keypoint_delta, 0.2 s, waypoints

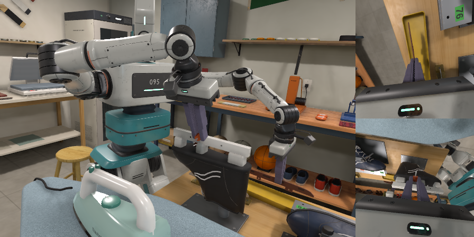R 72 208 626, 26 90 35, -81 1 58, 14. L 401 428 806, 11 99 13, -66 17 -73, 2. Base. Camera 517, 1 26 97, 100 -5 0

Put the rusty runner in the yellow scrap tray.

R500500500488500508511500492 L500500500504499502498501496 B500500500
